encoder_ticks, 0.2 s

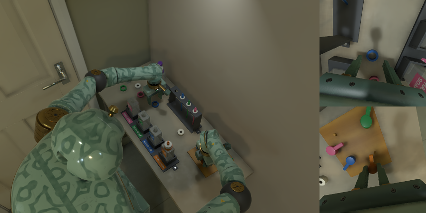R joints 79 8 -109 67 -118 76 -119, 491 -43 870, 1 0 -100, -34 -94 -1, 23. L joints 67 38 -82 54 102 -84 -56, 547 367 870, 0 0 -100, -99 10 0, 57. Torso joints 416. Base. Camera 20 -302 2025, 37 44 -82, 76 -65 -1
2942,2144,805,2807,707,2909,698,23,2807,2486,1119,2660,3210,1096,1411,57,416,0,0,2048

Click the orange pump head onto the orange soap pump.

2963,2152,831,2854,688,2959,929,12,2807,2486,1119,2659,3210,1096,1410,57,416,0,0,2048
